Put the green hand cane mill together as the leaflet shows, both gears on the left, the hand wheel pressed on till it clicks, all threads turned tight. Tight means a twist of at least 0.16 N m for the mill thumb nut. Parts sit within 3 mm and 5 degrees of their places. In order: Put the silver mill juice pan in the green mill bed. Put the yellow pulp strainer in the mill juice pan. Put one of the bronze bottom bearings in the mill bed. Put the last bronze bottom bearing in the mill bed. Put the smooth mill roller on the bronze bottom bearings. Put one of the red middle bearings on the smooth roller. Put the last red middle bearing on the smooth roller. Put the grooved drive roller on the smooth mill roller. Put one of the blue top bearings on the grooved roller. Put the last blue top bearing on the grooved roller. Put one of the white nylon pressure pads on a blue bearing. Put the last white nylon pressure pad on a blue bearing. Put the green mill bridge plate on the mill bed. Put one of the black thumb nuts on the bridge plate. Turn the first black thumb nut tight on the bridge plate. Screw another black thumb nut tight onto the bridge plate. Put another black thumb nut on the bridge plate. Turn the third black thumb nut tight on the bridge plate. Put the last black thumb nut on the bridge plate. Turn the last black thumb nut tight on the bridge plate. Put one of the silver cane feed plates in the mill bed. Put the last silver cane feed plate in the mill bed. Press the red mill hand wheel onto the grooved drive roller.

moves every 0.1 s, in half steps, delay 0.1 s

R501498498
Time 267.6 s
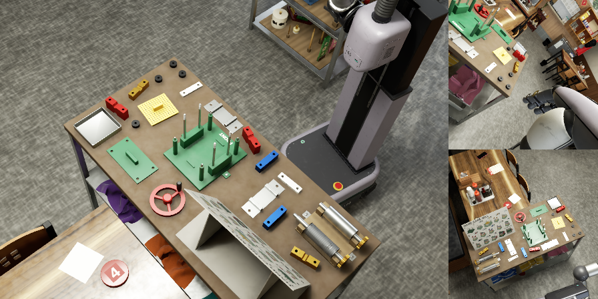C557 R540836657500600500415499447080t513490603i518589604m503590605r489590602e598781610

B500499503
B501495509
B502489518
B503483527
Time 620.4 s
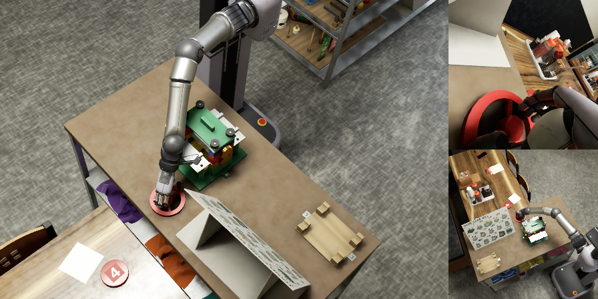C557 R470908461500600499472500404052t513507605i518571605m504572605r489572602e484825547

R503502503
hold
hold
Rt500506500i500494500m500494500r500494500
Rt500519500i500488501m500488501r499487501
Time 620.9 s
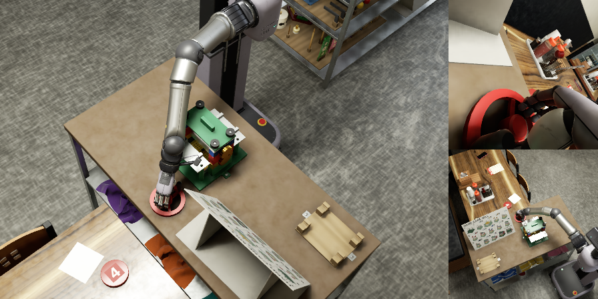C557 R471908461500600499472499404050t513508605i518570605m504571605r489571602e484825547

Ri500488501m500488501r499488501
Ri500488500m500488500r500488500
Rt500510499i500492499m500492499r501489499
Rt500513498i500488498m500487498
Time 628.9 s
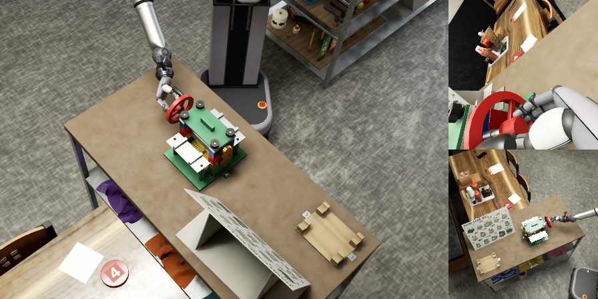C557 R472880538569500427442560445023t509521606i518555606m501558607r489551602e436838648

hold
R503496503
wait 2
R508494496499504502500e508488488
R514492493497508500500
R518492489498508499500
R518494489
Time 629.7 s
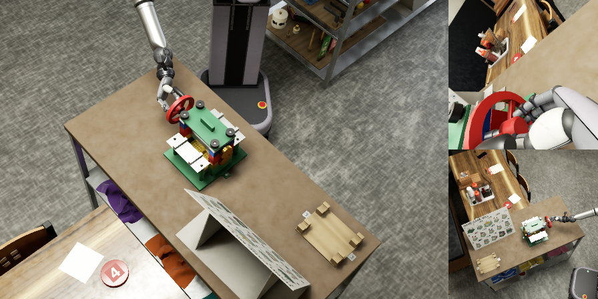C557 R473880536566499425440560446023t509521606i518555606m501558607r489551602e438836646

R516496487
R519494484t505507498r500499500
R522496480t508512496r500498500
R528496476t510517494r500497500
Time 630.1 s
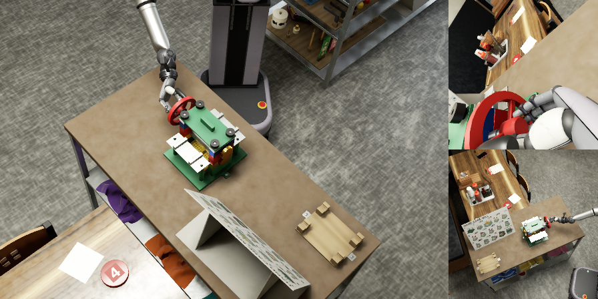C557 R474880535565499424440560447023t510519606i518553606m501556607r489551602e440835643

R527498478t510526490i499491497r500499500
R523494483t507532487m502490496
R516494490t501534486r500501500
R516494490
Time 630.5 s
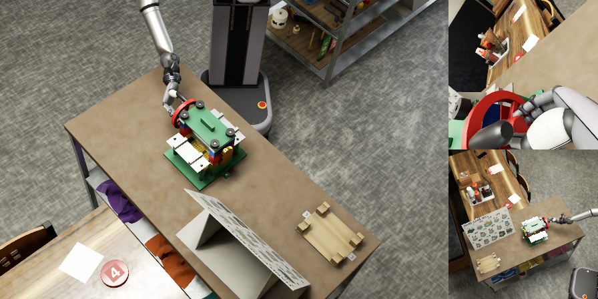C557 R478880531566499424440560447020t519523604i518555606m501556606r489550602e442835639

hold
hold
hold
R503498500
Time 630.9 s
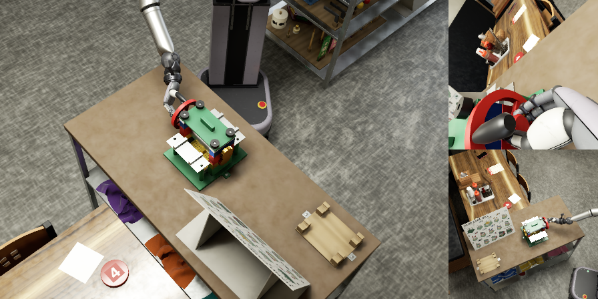C557 R478879531565499424440560447020t519524604i518556606m501557607r489550602e442834639

R496498507
R490498515
R485498521
R484498518
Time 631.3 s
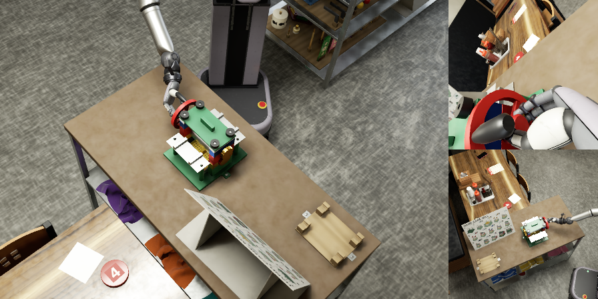C557 R478879532566500425440560447020t519525604i518557606m501558607r489550602e441834641

hold
hold
R495498509
hold
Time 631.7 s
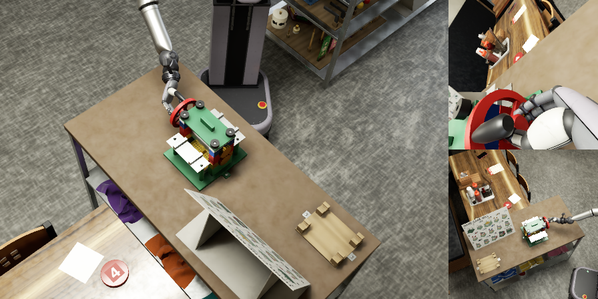C557 R477879533566500425440560447020t519525604i518557606m501558607r489550602e440835642

hold
R499498504
R503498500
R507498495
R509498492
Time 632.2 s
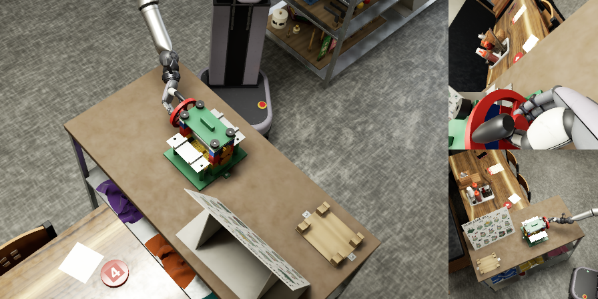C557 R477879533566500425440560447020t519525604i518557606m501558607r489550602e441835642

R509498492
hold
hold
hold
